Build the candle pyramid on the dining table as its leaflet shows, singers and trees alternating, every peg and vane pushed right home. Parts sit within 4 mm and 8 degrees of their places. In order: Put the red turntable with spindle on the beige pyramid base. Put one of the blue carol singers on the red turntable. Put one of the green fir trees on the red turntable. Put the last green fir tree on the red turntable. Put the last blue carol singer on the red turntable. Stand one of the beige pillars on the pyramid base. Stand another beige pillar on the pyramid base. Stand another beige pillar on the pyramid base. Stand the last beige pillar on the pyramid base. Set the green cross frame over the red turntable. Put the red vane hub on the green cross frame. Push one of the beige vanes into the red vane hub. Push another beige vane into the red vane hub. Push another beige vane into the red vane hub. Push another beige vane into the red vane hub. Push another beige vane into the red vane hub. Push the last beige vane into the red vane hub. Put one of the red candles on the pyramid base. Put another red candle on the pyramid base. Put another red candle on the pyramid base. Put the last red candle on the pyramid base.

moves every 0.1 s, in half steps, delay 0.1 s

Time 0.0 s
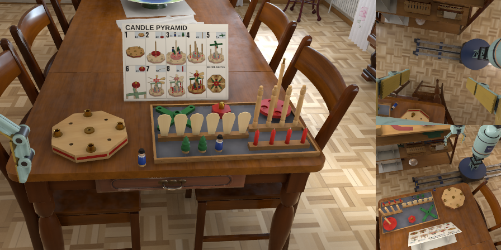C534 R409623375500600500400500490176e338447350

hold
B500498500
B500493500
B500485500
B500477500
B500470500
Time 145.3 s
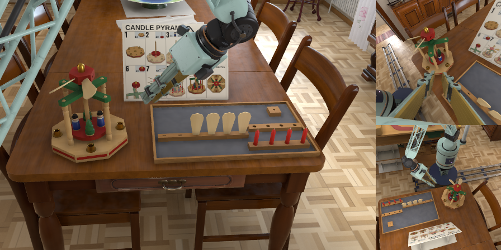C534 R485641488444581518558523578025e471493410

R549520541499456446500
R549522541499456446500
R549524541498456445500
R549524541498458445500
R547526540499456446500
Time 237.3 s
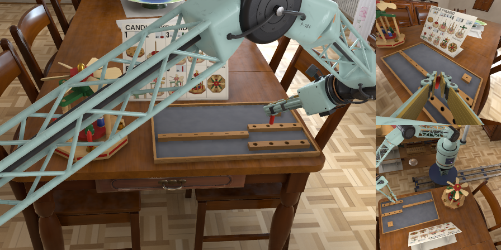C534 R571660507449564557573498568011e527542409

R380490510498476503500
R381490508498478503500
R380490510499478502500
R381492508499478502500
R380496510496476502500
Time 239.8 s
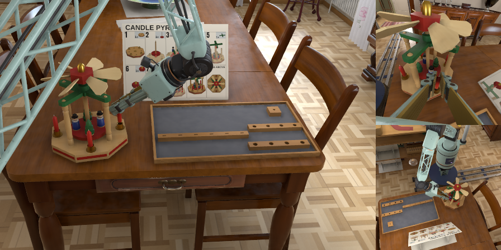C534 R451669513426565521527500596011e475518440

R500510503
R500516503502500501500
R500520500
R500522500
R500522500
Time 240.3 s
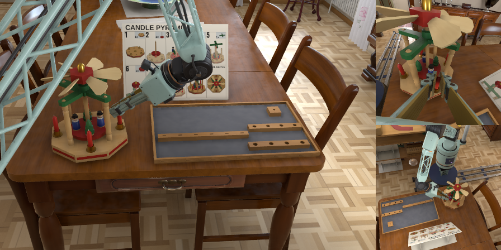C534 R451672514426564521526499596011e476521442

R500520500
R500514500
hold
hold
R500502500500500497518
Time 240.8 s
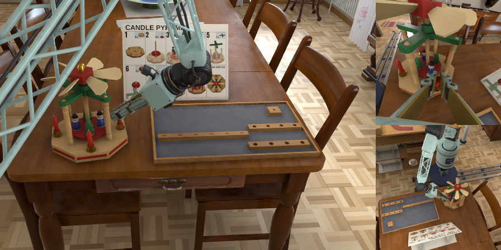C534 R451675514426564521527499596011e477522443

hold
R500500500500500500500
hold
hold
hold
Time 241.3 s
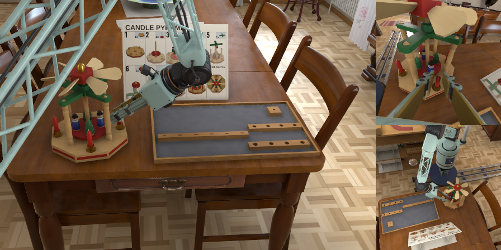C534 R451675514426564521527499596029e477522443

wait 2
R511490496
R526478493
R547460486
R562448483
R574434477
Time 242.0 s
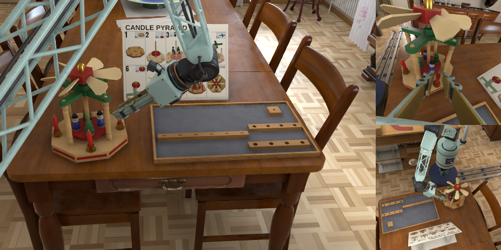C534 R459668511427565521527499596029e480518437

R580428477
R581428475
R581428475
R577434477
R567442479
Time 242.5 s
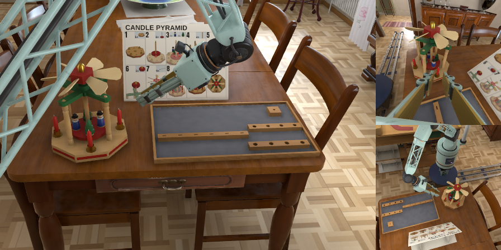C534 R478651506427565522527499596029e484513427

R550458486
R529474492
R512490497
hold
R500500500
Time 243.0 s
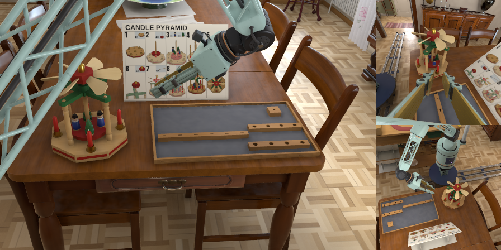C534 R488643503427565521527499596029e488511422

hold
hold
hold
hold
hold
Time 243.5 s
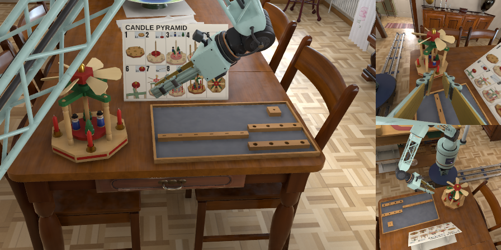C534 R488643503426564521527499596029e488511422

hold
hold
hold
hold
hold
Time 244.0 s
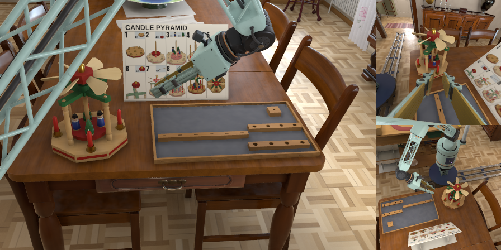C534 R488643503426564521527499596029e488511422

done
